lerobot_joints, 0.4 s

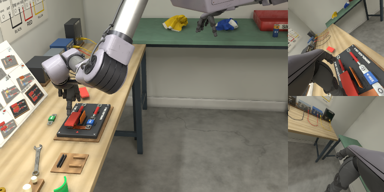R joints -26 60 114 34 -44 31, 407 -473 183, 0 0 -100, 100 0 0, 96, tips 15 -12 123, 26 105 124, 5 106 125, -16 106 122, -40 102 103. L joints -24 41 112 57 -51 -38, 342 375 84, 1 3 -100, -73 69 1, 96, tips 15 12 123, 26 -104 125, 5 -106 125, -11 -40 66, -27 -37 59. Torso joints 638. Base. Camera -723 882 704, 69 -56 -46, -64 -77 -3
{"right_j1.pos": -26.2, "right_j2.pos": 60.2, "right_j3.pos": 114.3, "right_j4.pos": 34.4, "right_j5.pos": -43.9, "right_j6.pos": 31.0, "right_grip.pos": 100, "right_thumb_x.pos": 15.0, "right_thumb_y.pos": -12.1, "right_thumb_z.pos": 123.1, "right_index_x.pos": 25.9, "right_index_y.pos": 105.4, "right_index_z.pos": 124.4, "right_middle_x.pos": 5.0, "right_middle_y.pos": 106.3, "right_middle_z.pos": 125.3, "right_ring_x.pos": -16.1, "right_ring_y.pos": 106.2, "right_ring_z.pos": 121.7, "right_little_x.pos": -39.7, "right_little_y.pos": 102.0, "right_little_z.pos": 103.2, "left_j1.pos": -23.9, "left_j2.pos": 41.5, "left_j3.pos": 111.8, "left_j4.pos": 57.4, "left_j5.pos": -51.4, "left_j6.pos": -37.5, "left_grip.pos": 100, "left_thumb_x.pos": 14.8, "left_thumb_y.pos": 11.8, "left_thumb_z.pos": 123.1, "left_index_x.pos": 25.8, "left_index_y.pos": -104.0, "left_index_z.pos": 124.9, "left_middle_x.pos": 5.0, "left_middle_y.pos": -106.2, "left_middle_z.pos": 125.5, "left_ring_x.pos": -11.3, "left_ring_y.pos": -40.1, "left_ring_z.pos": 66.1, "left_little_x.pos": -27.0, "left_little_y.pos": -37.2, "left_little_z.pos": 59.3, "t1.pos": 638.4, "forward.pos": 0.0, "left.pos": 0.0, "turn_left.pos": 0.0}

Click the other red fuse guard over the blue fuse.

{"right_j1.pos": -26.1, "right_j2.pos": 60.2, "right_j3.pos": 114.3, "right_j4.pos": 34.5, "right_j5.pos": -43.9, "right_j6.pos": 31.0, "right_grip.pos": 100, "right_thumb_x.pos": 15.0, "right_thumb_y.pos": -12.0, "right_thumb_z.pos": 123.1, "right_index_x.pos": 25.9, "right_index_y.pos": 105.4, "right_index_z.pos": 124.4, "right_middle_x.pos": 5.0, "right_middle_y.pos": 106.3, "right_middle_z.pos": 125.3, "right_ring_x.pos": -16.1, "right_ring_y.pos": 106.2, "right_ring_z.pos": 121.8, "right_little_x.pos": -39.7, "right_little_y.pos": 102.0, "right_little_z.pos": 103.2, "left_j1.pos": -5.2, "left_j2.pos": 15.6, "left_j3.pos": 105.1, "left_j4.pos": 32.4, "left_j5.pos": -66.6, "left_j6.pos": -30.0, "left_grip.pos": 100, "left_thumb_x.pos": 14.9, "left_thumb_y.pos": 11.9, "left_thumb_z.pos": 123.3, "left_index_x.pos": 26.4, "left_index_y.pos": -105.0, "left_index_z.pos": 124.6, "left_middle_x.pos": 5.0, "left_middle_y.pos": -106.3, "left_middle_z.pos": 125.4, "left_ring_x.pos": -11.3, "left_ring_y.pos": -40.0, "left_ring_z.pos": 66.1, "left_little_x.pos": -27.4, "left_little_y.pos": -37.2, "left_little_z.pos": 58.7, "t1.pos": 638.5, "forward.pos": 0.0, "left.pos": 0.0, "turn_left.pos": 0.0}
